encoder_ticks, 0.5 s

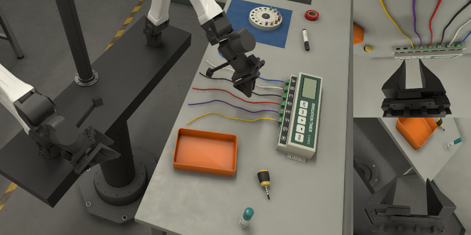R joints -7 -62 163 42 69 117, 258 -227 134, 60 28 -75, 75 -52 41, 75. L joints 15 14 116 3 103 17, 512 204 113, 76 3 -65, -10 99 -7, 35. Camera 663 -585 966, -29 53 -80, 86 50 2
1964,1348,3900,2525,2835,3374,75,2222,2203,3366,2079,3225,2243,35

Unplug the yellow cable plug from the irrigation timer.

1964,1348,3900,2525,2835,3374,75,2227,2332,3283,1996,3291,2249,35
